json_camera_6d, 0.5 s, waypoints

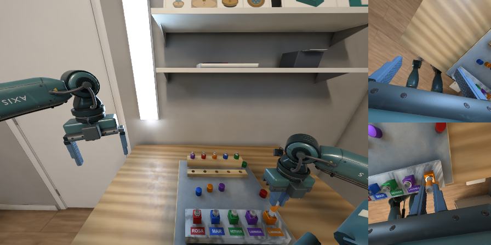R 302 256 400, 0 92 40, 100 0 -1, 15. L -246 99 375, 0 92 40, 91 -16 37, 110. Base. Camera 546, 0 -92 -40
{"right": {"position": [0.302, 0.256, 0.400], "rotation": [0.014, -0.402, 0.915, 1.000, 0.005, -0.014], "gripper": 0.015}, "left": {"position": [-0.246, 0.099, 0.375], "rotation": [-0.409, -0.365, 0.837, 0.913, -0.163, 0.375], "gripper": 0.110}, "base": [0.000, 0.000, 0.000]}

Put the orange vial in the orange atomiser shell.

{"right": {"position": [0.302, 0.299, 0.418], "rotation": [0.014, -0.401, 0.916, 1.000, 0.006, -0.013], "gripper": 0.009}, "left": {"position": [-0.246, 0.099, 0.375], "rotation": [-0.409, -0.365, 0.836, 0.913, -0.164, 0.375], "gripper": 0.110}, "base": [0.000, 0.000, 0.000]}
